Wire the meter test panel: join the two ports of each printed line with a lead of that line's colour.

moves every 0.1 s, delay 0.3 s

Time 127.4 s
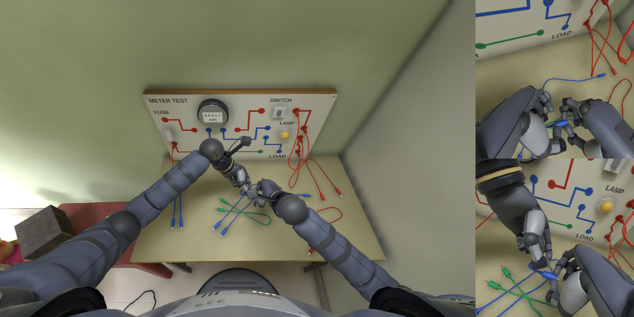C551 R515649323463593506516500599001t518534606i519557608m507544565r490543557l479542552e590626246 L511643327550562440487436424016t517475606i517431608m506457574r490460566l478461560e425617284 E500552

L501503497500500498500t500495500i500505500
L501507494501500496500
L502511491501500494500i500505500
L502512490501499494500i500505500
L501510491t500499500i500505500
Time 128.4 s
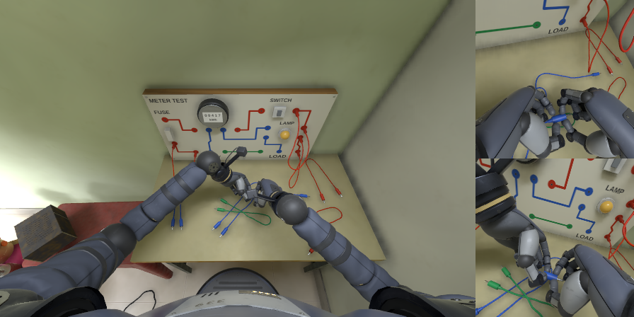C551 R515649323463593506516500599001t518534606i519557608m507544565r490543557l479542552e590626246 L512649322556558441483438423007t517470606i518439608m506457574r490460566l478461560e422621277 E500552

Lt500499499i500504498
Lt500496497i501507496m500500497r500500497l501499498
Ri500497498r500500501l500500501 Lt501494496i502510495
Rt500501500i500499500r500500501 Lt501493497m500500497r500500497l501499497
Rt500499500i500501500r500500499l500500499 Lm500500497r500500497
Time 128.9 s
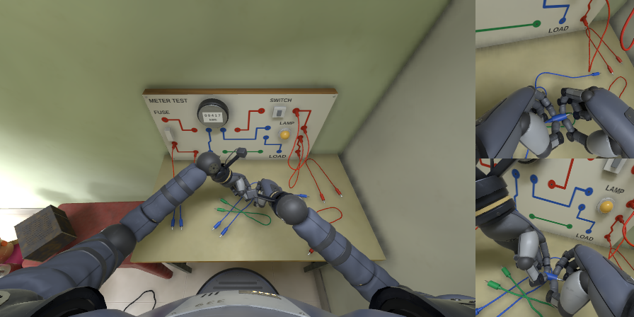C551 R515649323463593506516500599001t517534606i519557608m507544565r490543557l479542552e590626246 L512649322556559441483438423002t518466607i518441608m506457574r490459566l478461560e422621277 E500552

Rt500498500i500502500r500500499l500500499 Lt500493497m500500497r500500497l500500498
Rt500496501i500503500 Lm500500497r500500497l500500498
Rt500495501i500505500 Li501509496m500500497r500500497l500500498
Rt499491500i499511500m500499504r500498503l501498503
Ri499509499m500500506r500497504l500499502 Lm500500497r500499497l500499498
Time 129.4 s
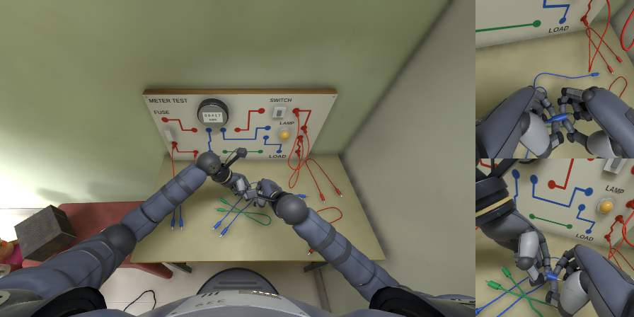C551 R515649323463593506516500599003t517533606i519558608m507544565r490542557l478542551e590626246 L512649322555559441483438423001t518466606i519443608m506457569r490459562l479460556e422621277 E500552

Rt500497499m500500506r500499506l501498505
Rm500500505r500500504
Rr500501503l500500503 Lt501492496m500499498r500499498l500499498
R501498499t500501500m500500502r500500502l500500503
R503494499r500500502l500500502
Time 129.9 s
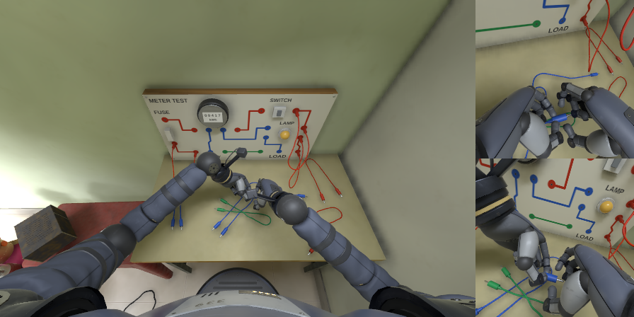C551 R515649323463593506516500599017t517523607i518568608m507544570r490540560l478540554e590626246 L512649322556558441483438423000t517466606i519444608m506457565r490459558l478460553e422621277 E500552

R507488499500500499500r500500502
R512484499500501499500l501500501 L499500500
R518481500498503497500r500500501 L496500501500498500500
R525480503496505494500 L491501503500496500500
R530481506494508491500 L483501506500492500500
